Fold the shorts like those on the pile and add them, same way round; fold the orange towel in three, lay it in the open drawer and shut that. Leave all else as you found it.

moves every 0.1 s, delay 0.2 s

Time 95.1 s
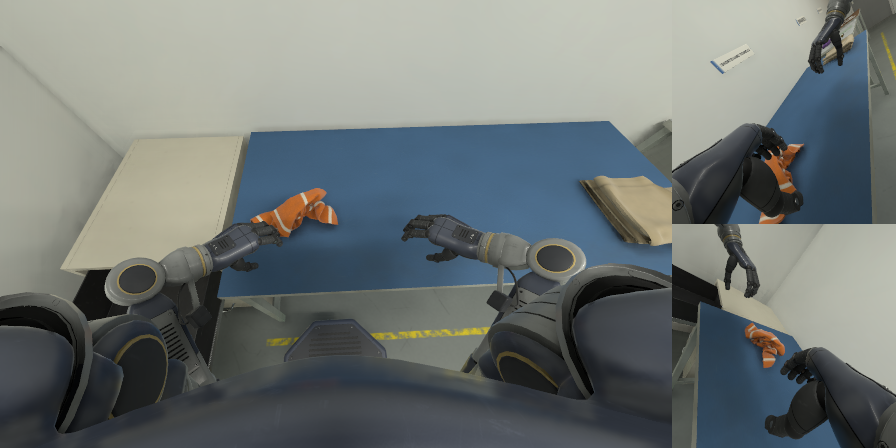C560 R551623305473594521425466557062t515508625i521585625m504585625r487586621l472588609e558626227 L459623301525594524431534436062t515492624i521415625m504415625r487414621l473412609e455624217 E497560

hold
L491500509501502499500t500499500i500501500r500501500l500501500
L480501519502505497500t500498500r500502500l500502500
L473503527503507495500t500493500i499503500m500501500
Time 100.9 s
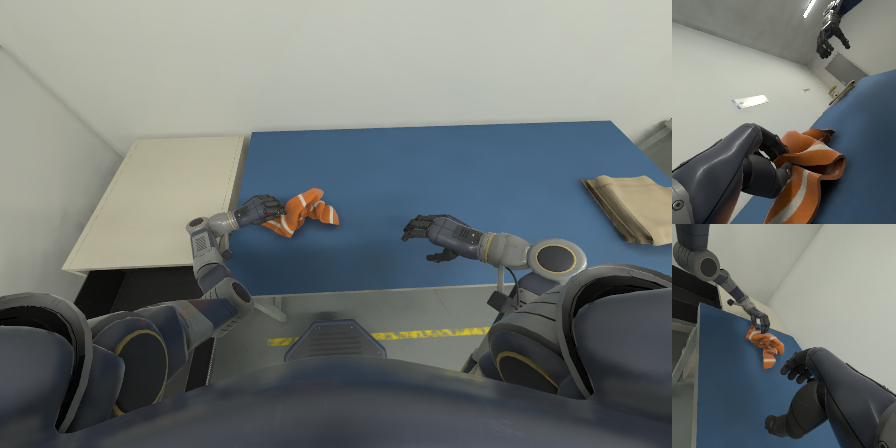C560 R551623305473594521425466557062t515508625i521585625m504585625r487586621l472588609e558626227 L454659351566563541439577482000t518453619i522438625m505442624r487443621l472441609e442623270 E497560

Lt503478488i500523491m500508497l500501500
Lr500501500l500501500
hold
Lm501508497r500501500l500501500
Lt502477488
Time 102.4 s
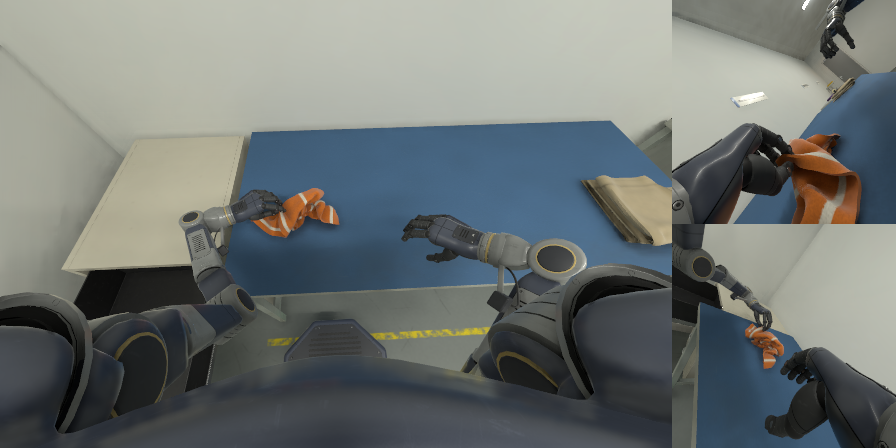C560 R551623305473594521425466557062t515508625i521585625m504585625r487586621l472588609e558626227 L454651351562568539435573478000t520452620i527440626m504446624r487448621l472446609e444625267 E497560

L501478499497498504500t501476486
L500484499498499503500
L500492499
hold
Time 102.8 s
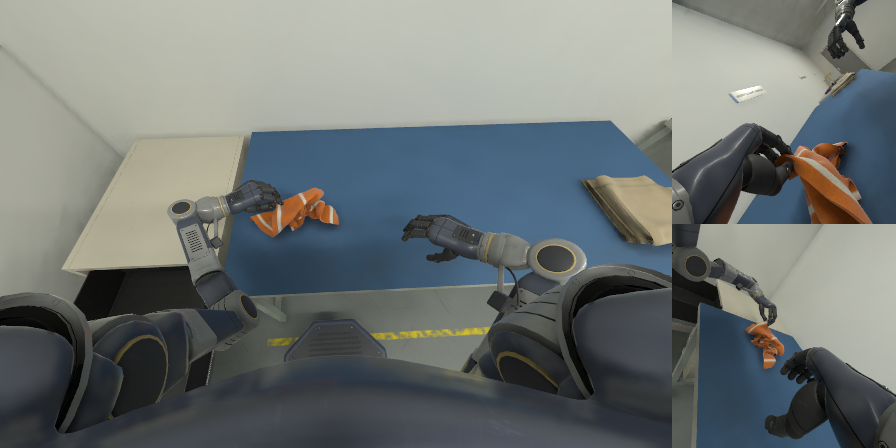C560 R551623305473594521425466557062t515508625i521585625m504585625r487586621l472588609e558626227 L454642350557573537431567472000t519452620i526439626m504447624r487449621l472446609e446626264 E497560

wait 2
L500499499
hold
L501493499500498500500
L502483499499495500500
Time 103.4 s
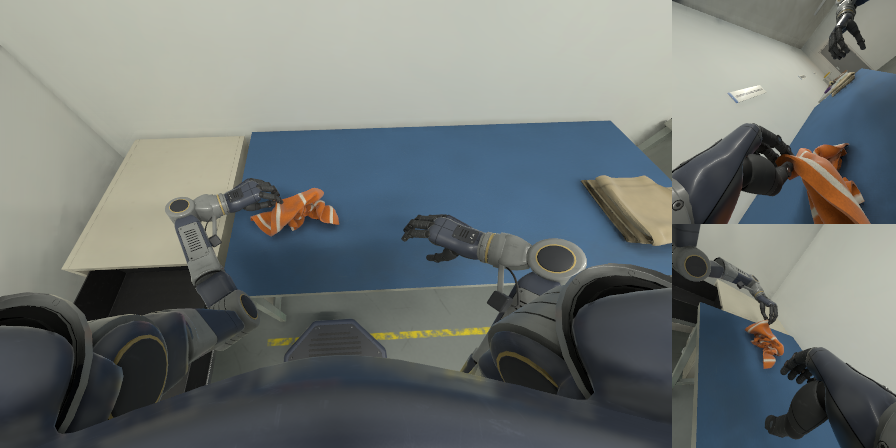C560 R551623305473594521425466557062t515508625i521585625m504585625r487586621l472588609e558626227 L454640350557574537431567472000t519452620i526439626m504447624r487449621l472446609e446626264 E497560

L503476499498492501500
L504471499498491501500
L506468499498490501500
L507466499497489501500
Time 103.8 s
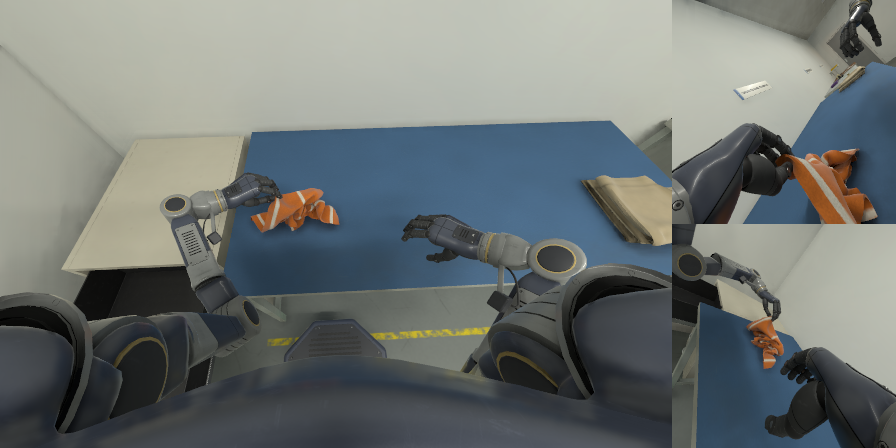C560 R551623305473594521425466557062t515508625i521585625m504585625r487586621l472588609e558626227 L455633351552575540433566465000t519452620i526440626m504447624r487449621l472446609e447627262 E497560

L508464500497488501500
L508463500497487501500
L509462499498486501500
L510462499498486501500
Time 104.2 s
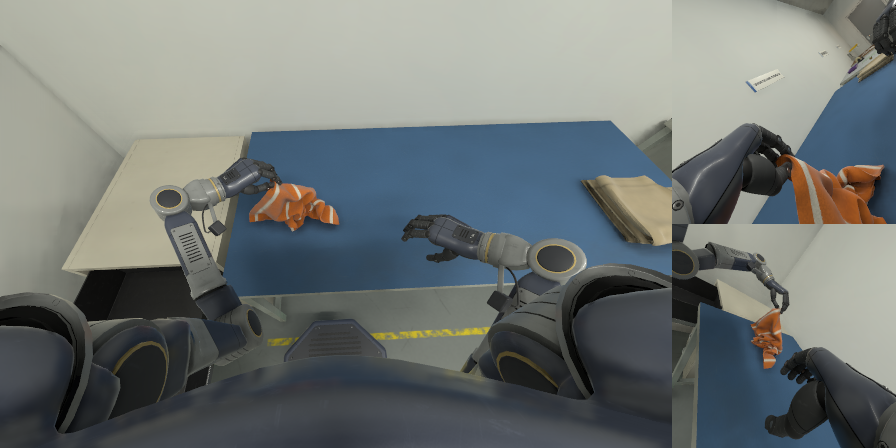C560 R551623305473594521425466557062t515508625i521585625m504585625r487586621l472588609e558626227 L458618351544578545439563451000t518452620i526440626m504446624r487449621l472446609e449627258 E497560

L510464500497486501500
L511465501497486500500
L512466501497485499500
L513467500498485499500t502475486l501501500
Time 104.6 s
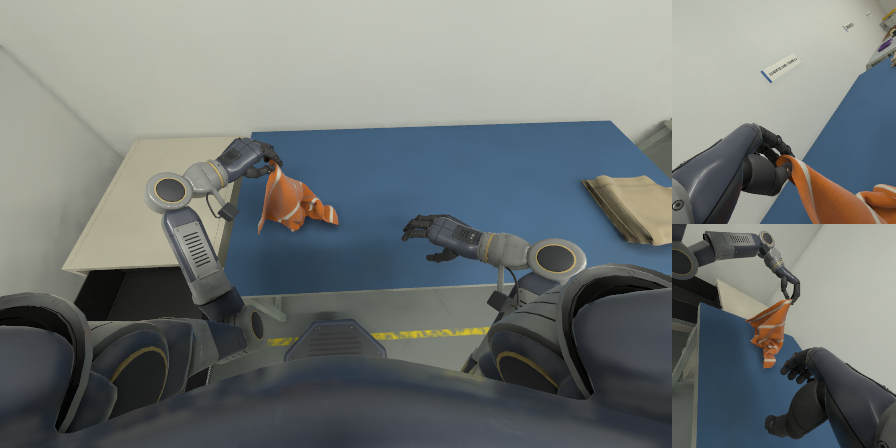C560 R551623305473594521425466557062t515508625i521585625m504585625r487586621l472588609e558626227 L461602352532581550450559437000t518452620i526440626m504446624r487449621l472446609e450627258 E497560

L514468500498486500500
L514470500498486500500
L513473500498486500500m501508496
L513475500498487500500i493523490r500501500
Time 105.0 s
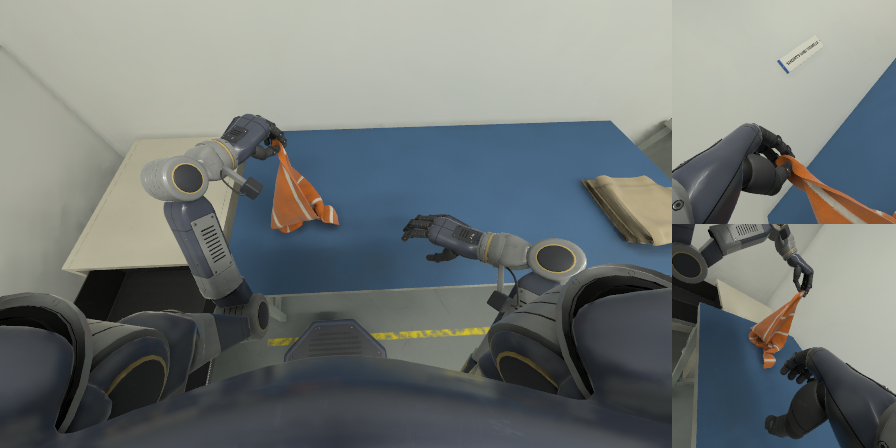C560 R551623305473594521425466557062t515508625i521585625m504585625r487586621l472588609e558626227 L467588352521582553466557425000t518452621i526440626m504446624r487449621l473447609e452625265 E497560

L512477501498489500500e518487523
L512480501498490500500m501509496
L511483500498490500500i489520492
L509485499499491500500
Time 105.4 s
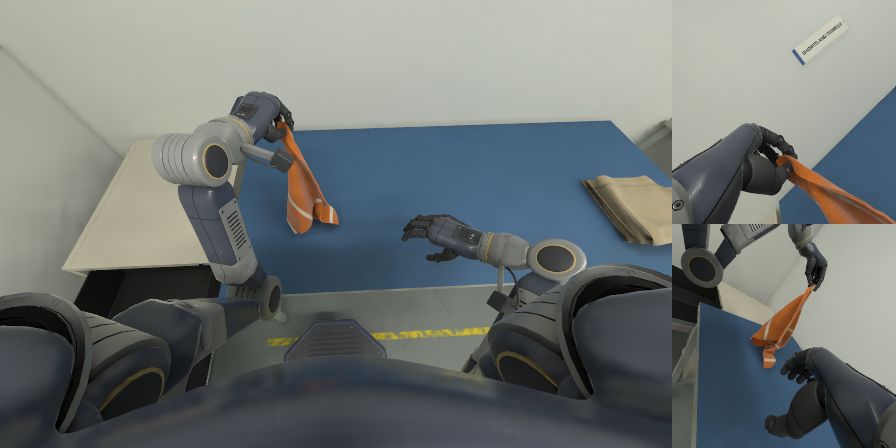C560 R551623305473594521425466557062t515508625i521585625m504585625r487586621l472588609e558626227 L472578353512584553480555419000t518452621i531443625m504445625r487450622l473447609e458621275 E497560

L506490499499494500500i492521491
L502496499t507475486i499524490l500501500
Lm502511495
Lr500501500
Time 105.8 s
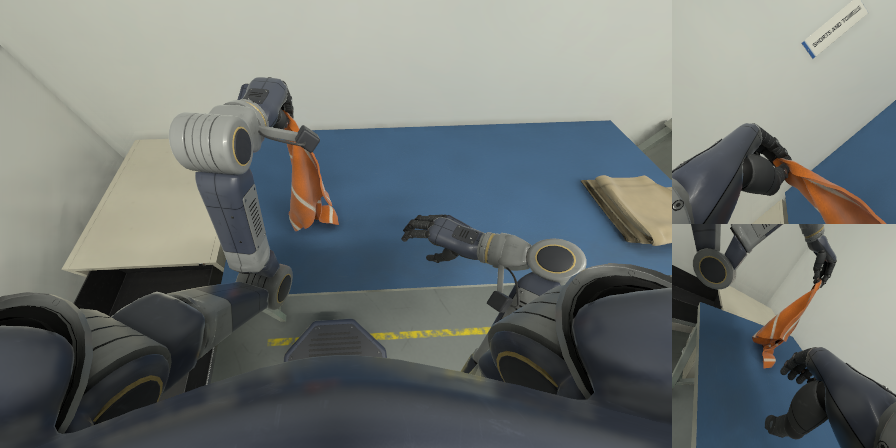C560 R551623305473594521425465557062t515508625i521585625m504585625r487586621l472588609e558626226 L475573353506585552490553416000t513451620i521440626m503444625r487450621l473447609e464616281 E497560

hold
hold
hold
hold
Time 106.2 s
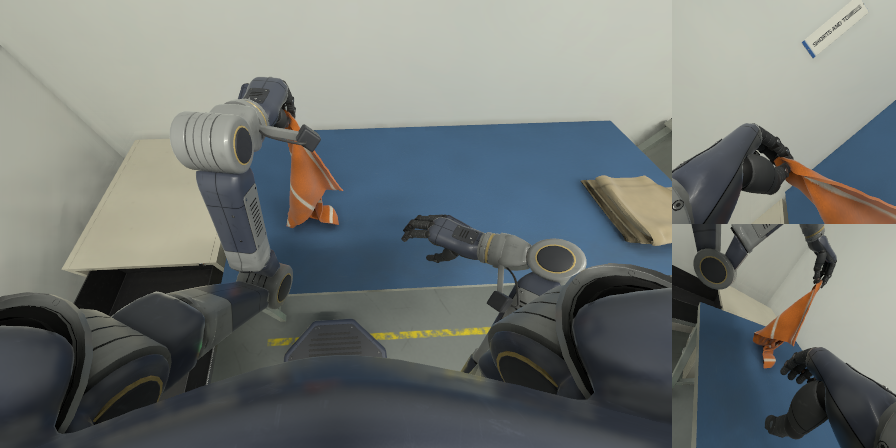C560 R551623305473594521425466557062t515508625i521585625m504585625r487586621l472588609e558626226 L475573353506585552490553416000t514451621i523440627m504443626r487451621l473448609e464616281 E497560

hold
hold
hold
hold
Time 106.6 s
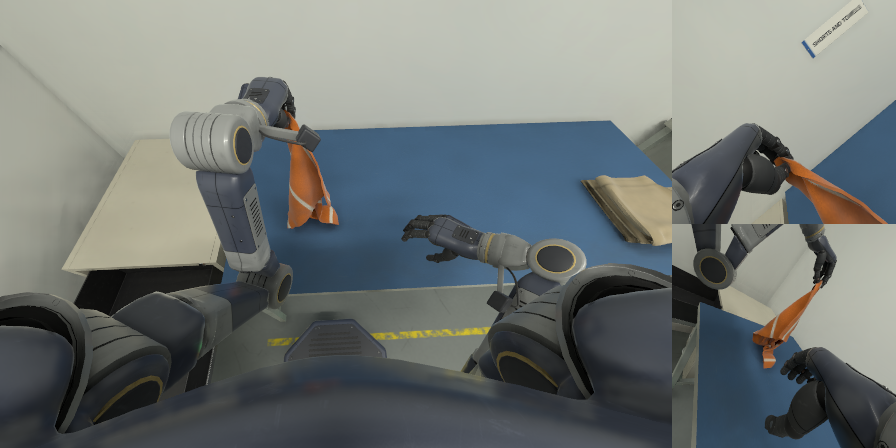C560 R551623305473594521425465557062t515508625i521585625m504585625r487586621l472588609e558626226 L475573353506585552490553416000t514451621i523440627m504443626r487451621l473448609e464616281 E497560

hold
hold
hold
hold
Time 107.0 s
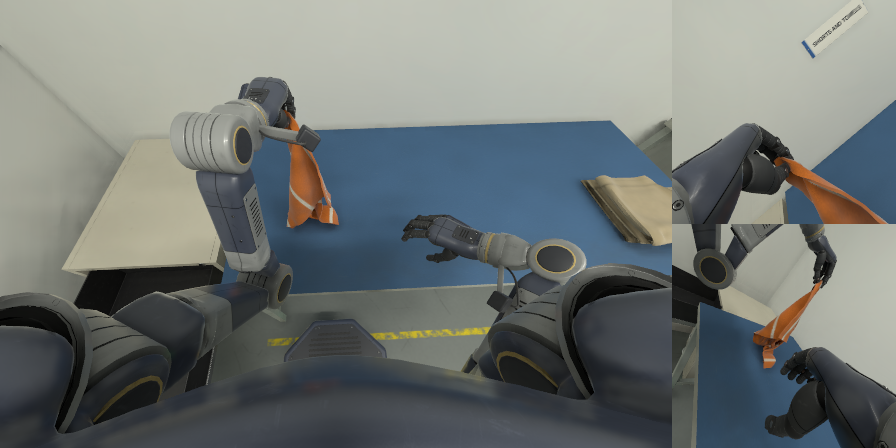C560 R551623305473594521425465557062t515508625i521585625m504585625r487586621l472588609e558626226 L475573353506585552489553416000t514451621i523440627m504443626r487451621l473448609e464616281 E497560

hold
hold
hold
hold
